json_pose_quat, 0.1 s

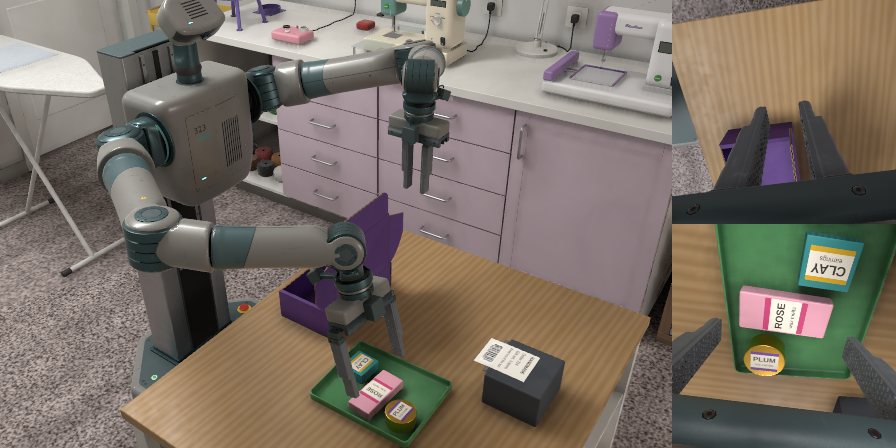R 799 -284 78, 26 -2 -97, 7 100 0, 128. L 629 131 228, -1 0 -100, 100 1 -1, 32. Base. Camera 1325 -1060 993, -52 67 -53, 80 60 -3
{"right": {"position": [0.799, -0.284, 0.078], "rotation": [0.132, 0.035, 0.991, -0.006], "gripper": 0.128}, "left": {"position": [0.629, 0.131, 0.228], "rotation": [0.002, -0.704, -0.711, 0.002], "gripper": 0.032}, "base": [0.000, 0.000, 0.000]}

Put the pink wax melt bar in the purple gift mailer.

{"right": {"position": [0.800, -0.285, 0.067], "gripper": 0.121}, "left": {"rotation": [0.002, -0.703, -0.712, 0.002]}}
